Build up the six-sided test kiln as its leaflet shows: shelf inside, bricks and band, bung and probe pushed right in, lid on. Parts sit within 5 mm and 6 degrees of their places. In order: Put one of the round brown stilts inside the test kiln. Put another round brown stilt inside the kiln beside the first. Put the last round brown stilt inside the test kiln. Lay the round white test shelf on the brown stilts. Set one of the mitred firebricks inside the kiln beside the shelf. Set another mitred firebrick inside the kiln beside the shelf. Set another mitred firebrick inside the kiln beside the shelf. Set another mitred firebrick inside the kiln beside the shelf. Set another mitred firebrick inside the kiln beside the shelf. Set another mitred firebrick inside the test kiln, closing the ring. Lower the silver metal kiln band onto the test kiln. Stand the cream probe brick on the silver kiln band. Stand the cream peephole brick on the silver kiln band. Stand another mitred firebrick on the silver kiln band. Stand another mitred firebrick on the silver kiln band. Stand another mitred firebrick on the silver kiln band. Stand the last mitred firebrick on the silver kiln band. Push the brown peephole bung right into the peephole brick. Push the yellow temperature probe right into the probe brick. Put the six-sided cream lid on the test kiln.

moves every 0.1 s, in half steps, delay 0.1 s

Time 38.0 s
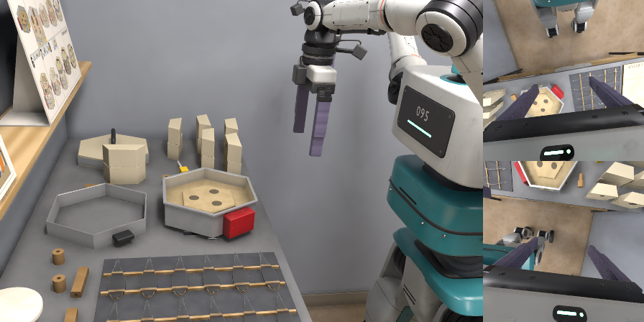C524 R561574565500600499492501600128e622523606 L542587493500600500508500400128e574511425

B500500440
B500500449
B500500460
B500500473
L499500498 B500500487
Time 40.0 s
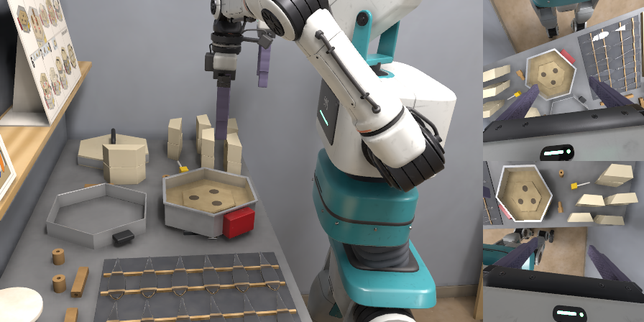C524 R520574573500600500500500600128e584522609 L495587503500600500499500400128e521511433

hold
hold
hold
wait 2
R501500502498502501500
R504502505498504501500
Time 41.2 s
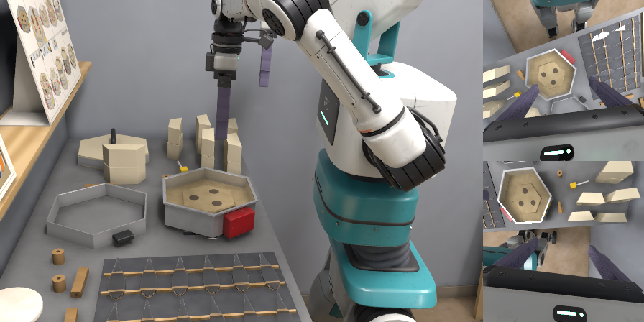C524 R521576576498600495507505600128e588528612 L495587503500600500499500400128e521511433

R509512511490510502500e517534515
R508514510488510503500e517540517
R509516507487508501500e513542516
R508520503487508501500e507546517
R504520500487508501500e503550518
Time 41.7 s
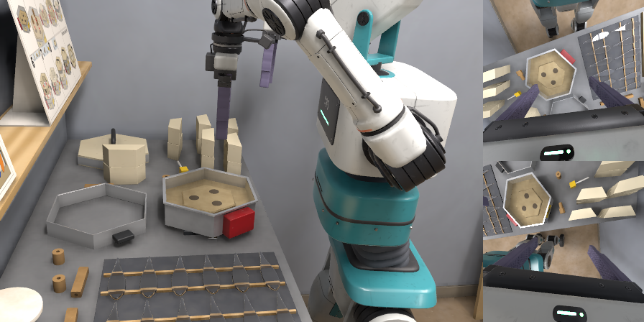C524 R523579578495598483515517597128e592540617 L495587503500600500499500400128e521511433

R502520495487506499500e499550518
R503522490487502499500e491552516
R499522487487500499500e487552516
R495522483488498498500e478548515
R496520478490498497500e471548514
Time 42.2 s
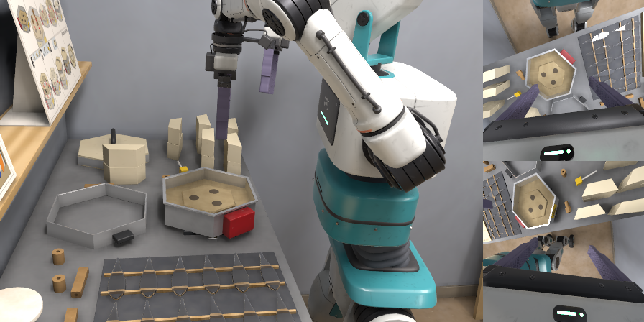C524 R523585576494595471518530594128e590554622 L495587503500600500499500400128e521511433

R494518474493496499500e466544512
R491516473495492498500e461538511
R491514471497492499500e456530509
R491512471499490498500e454524508
R491508471501490497500e453514506
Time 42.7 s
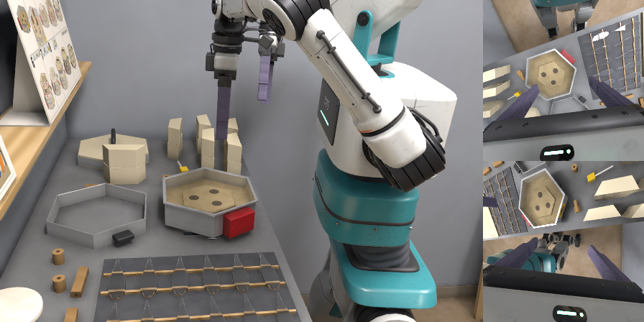C524 R521590568498594466514534593128e579563624 L495587503500600500499500400128e521511433

R490506474504490499500e452506504
R491504478508490499500
R494504479511492500500
R493502483511492500500e462488496 Le500500500
R493500488513492501500e465480494
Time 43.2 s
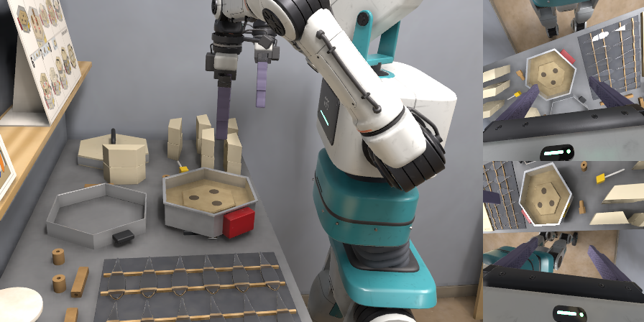C524 R519591562502596472506528596128e566564624 L495587503500600500499500400128e521511433

R494496490515494500500e465472493
R495496493515496500500e471472492
R497498497513496501500e480474493
R496496500514496503500
R496496501514498503500e482476492
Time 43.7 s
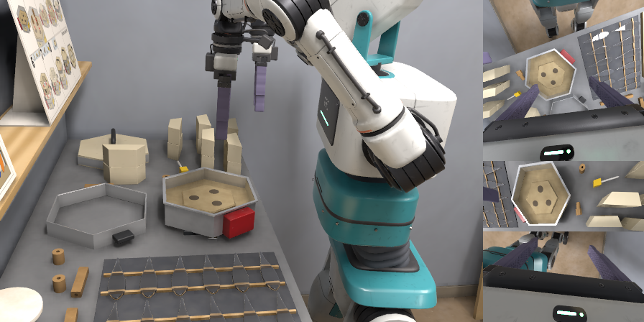C524 R518591560502599485500514599128e558556622 L495587503500600500499500400128e521511433

R497496503513500501500
R498496505512500502500e493476494
R498496505510500503500
R500496504509500501500
R499496503507500501500e496484495
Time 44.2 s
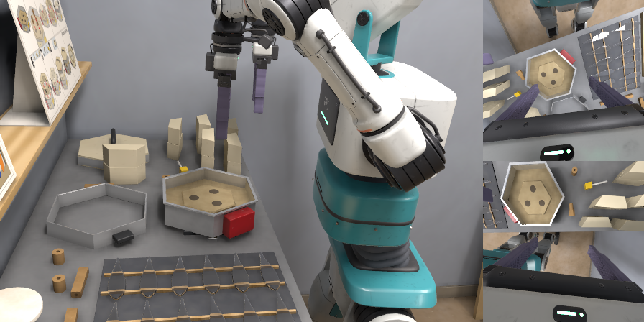C524 R517590561500600497500503600128e556551620 L495587503500600500499500400128e521511433

Re501490497
hold
R501500502502500499500
hold
hold
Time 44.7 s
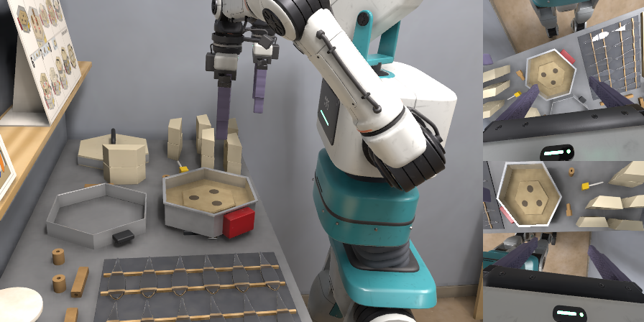C524 R517589562500600500500500600128e555549620 L495587503500600500499500400128e521511433

hold
R489508500498502501460 L506500487500492500500
R476520499500504500460 L512502471500484500500
R456538498500506500460 L521502446500470500500
R435554498500508500500 L533504422500454500500e537470431
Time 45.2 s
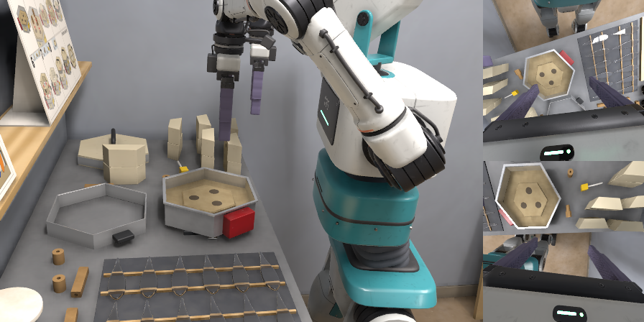C524 R513592562500600500502500600128e553550619 L497587499499600500508500400128e523508426

R418568501500512500460e468500489 L542504401500442500500e554466414
R409578500499514503460e459500484 L548504388499434498500e563470406
R405582499499514503465e451504481 L550504383499432498500e556490393
R403582500501512502500 L551504385499432498500e538518379
R400582499501512504500 L544506396499438498500e522540383
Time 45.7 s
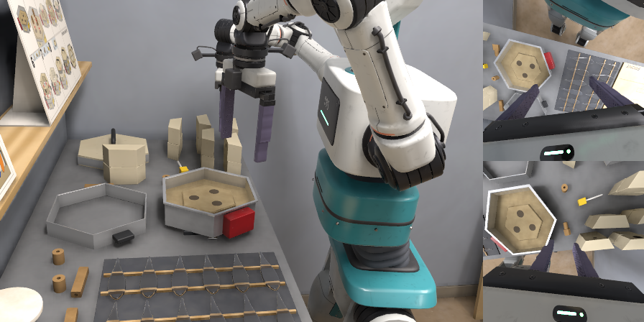C524 R490612561502600499514500599045e540550614 L509588470499600500562501422128e538504398

R400582499500514504500 L537506410499448498500e516548401
R401582501499514503500 L527504438497464497500e514536434
R404580502499514503500 L516500464497480497500e507522465
R412574501501512504500 L504500483497490499500e500512485
R425562500501510504500
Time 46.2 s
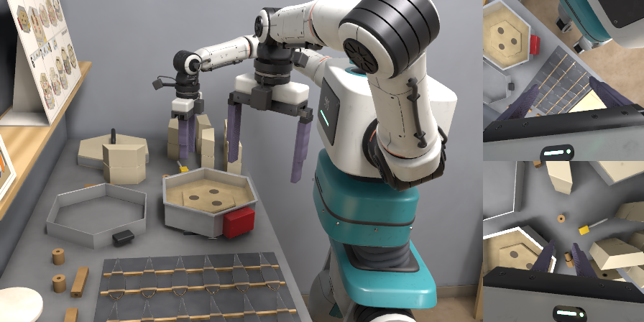C524 R464634561502600499526500597045e522555603 L517589452500600500586500449128e541513381

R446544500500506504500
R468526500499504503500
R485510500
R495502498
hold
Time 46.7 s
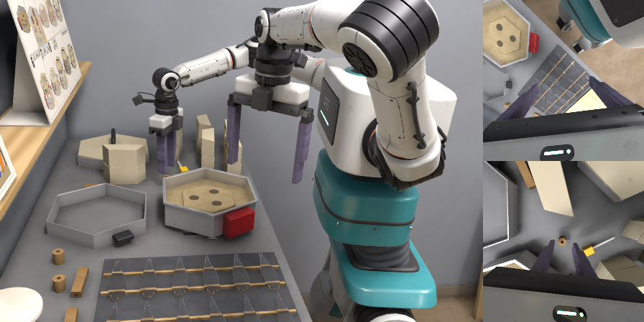C524 R453643561501600500530500595045e517559598 L516589452500600500587500450128e541513381

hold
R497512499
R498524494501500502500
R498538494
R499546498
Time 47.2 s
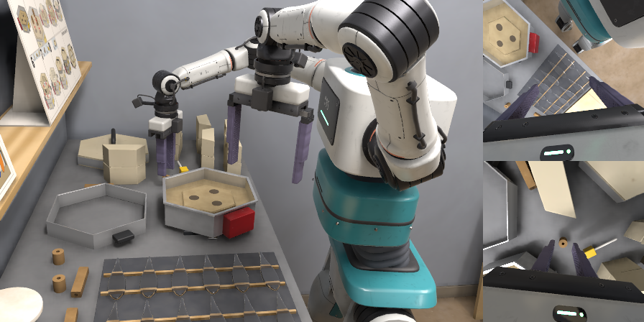C524 R453647560500600500530500595045e516561597 L516589452500600500587500450128e541513381

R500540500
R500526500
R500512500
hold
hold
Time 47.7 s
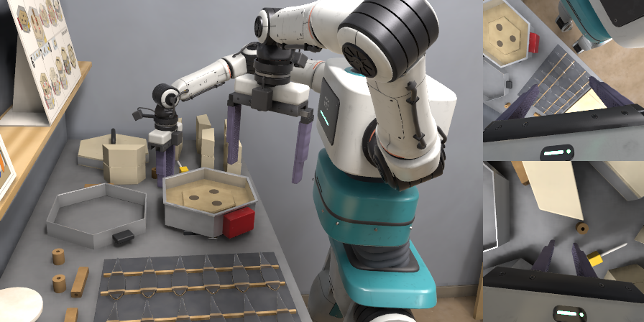C524 R453654560500600500530500595045e515564596 L517589452500600500587500450128e541513381

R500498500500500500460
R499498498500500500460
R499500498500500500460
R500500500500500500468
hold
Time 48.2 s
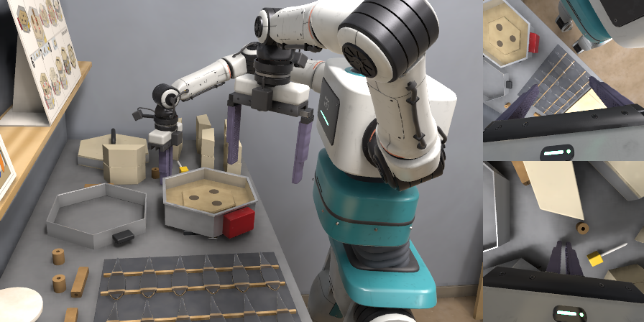C524 R453654560500600500530500595000e515564596 L516589452500600500587500450128e541513381

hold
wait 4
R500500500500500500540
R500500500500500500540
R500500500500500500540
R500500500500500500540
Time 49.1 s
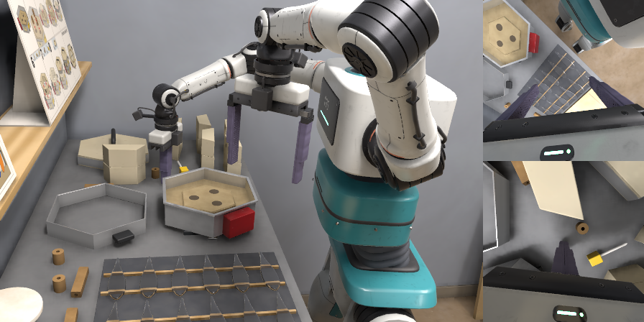C524 R453654560500600500530500595021e515564596 L516589452500600500587500450128e541513381

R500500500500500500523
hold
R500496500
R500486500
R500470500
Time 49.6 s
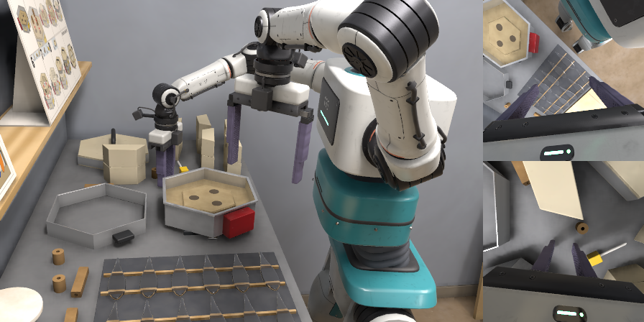C524 R453653560500600500530500595044e515563597 L516589452500600500587500450128e541513381

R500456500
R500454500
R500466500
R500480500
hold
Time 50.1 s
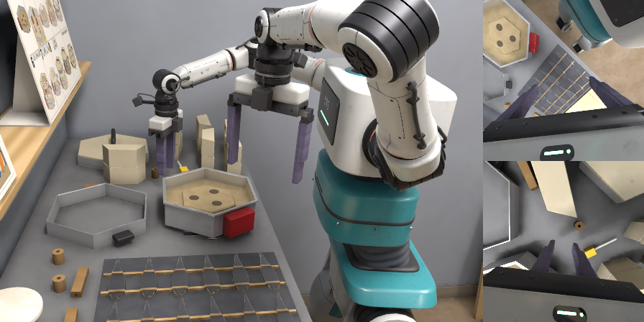C524 R453643560499600500530500595044e516559598 L517589452500600500587500450128e541513381

hold
hold
hold
R491500510
R481500523
R468502539
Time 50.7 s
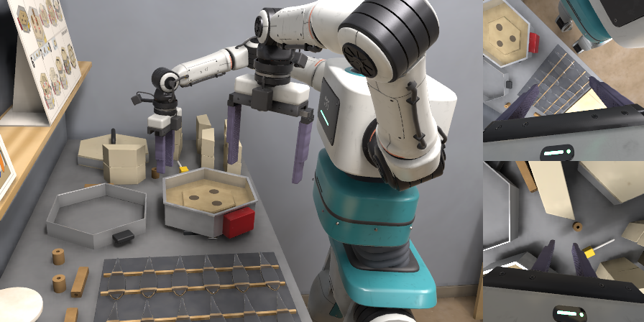C524 R451643563500600500530500595044e516560597 L517589452500600500587500450128e541513381

R457502549
R463500543
R476500527
R488500513
hold
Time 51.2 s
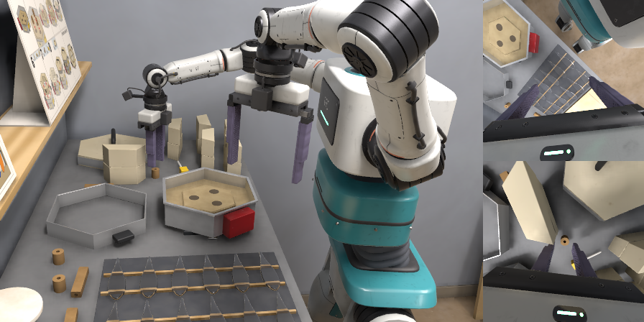C524 R443643572500600500530500595044e514562595 L516589452500600500587500450128e541513381

hold
hold
R499512503
R499526503
R498540501
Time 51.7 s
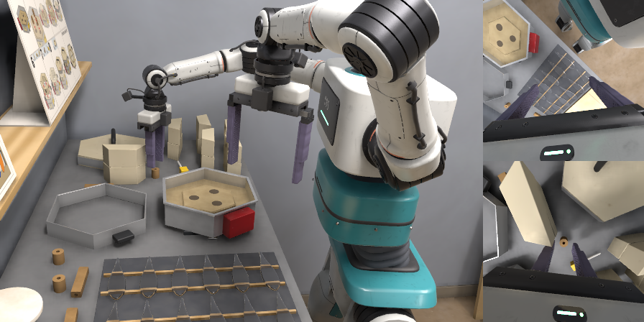C524 R443646572500600500530500595044e513563594 L517589452500600500587500450128e541513381

R500546500e493514492
R500538500
R500524500
R501512502
hold
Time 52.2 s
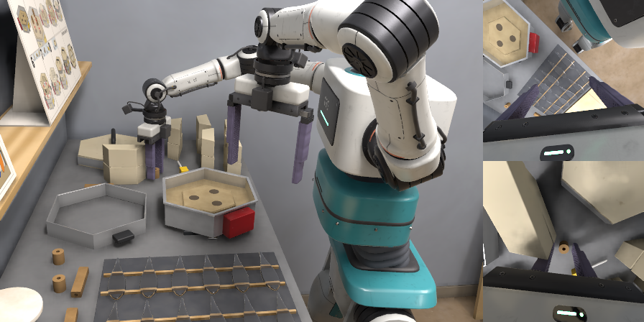C524 R443654572500600500530500595044e512566593 L516589452500600500587500450128e541513381

hold
R500500500500500500460
R500500500500500500460
R500500500500500500460
hold
R500498500500500500462
hold
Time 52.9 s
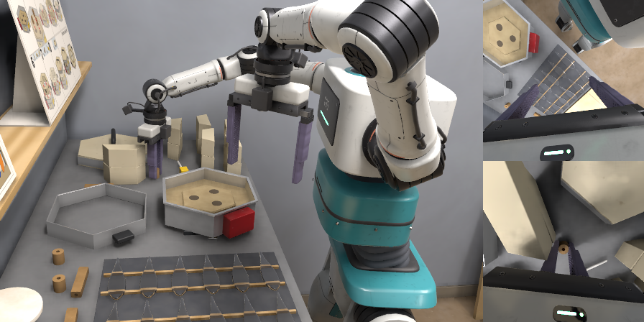C524 R443654572500600500530500595023e512566593 L516589452500600500587500450128e541513381

hold
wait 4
R500488500
R499472498
R505446491
R515428479500502500500
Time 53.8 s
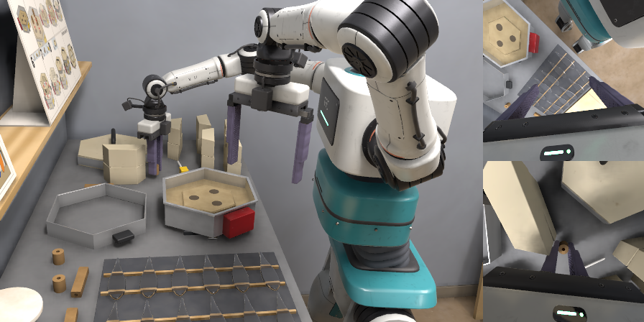C524 R443648571499600500530500595023e513563594 L516589452500600500587500450128e541513381

R534428450
R550442422499502498500
R560458407499502498500
R563468399499504498500e502470495
R565472398e494470485
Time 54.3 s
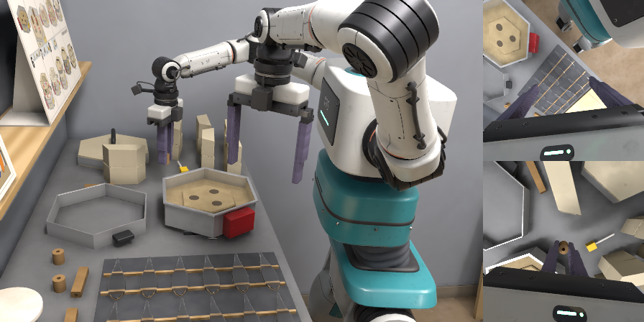C524 R457633551499600500532500595023e516554596 L516589452500600500587500450128e541513381

R566472396499502498500e489474478
R566472396499502498500e484476472
R566476400499504498500e483476468
R557488412
R544504428
